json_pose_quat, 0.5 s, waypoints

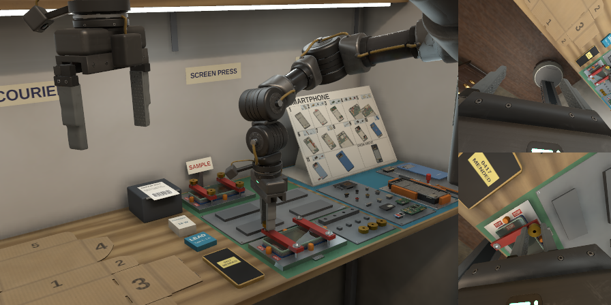R 507 -133 909, -1 0 -100, 69 -73 0, 25. L 516 366 1258, 0 0 -100, 0 -100 0, 110. Base. Camera 133 802 1391, 43 -85 -29, -90 -44 -3
{"right": {"position": [0.507, -0.133, 0.909], "rotation": [0.001, 0.930, 0.369, -0.004], "gripper": 0.025}, "left": {"position": [0.516, 0.366, 1.258], "rotation": [0.000, 1.000, 0.000, 0.000], "gripper": 0.110}, "base": [0.000, 0.000, 0.000]}

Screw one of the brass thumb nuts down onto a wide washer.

{"right": {"rotation": [0.003, 0.971, -0.238, 0.000], "gripper": 0.019}, "left": {"position": [0.516, 0.367, 1.258]}}
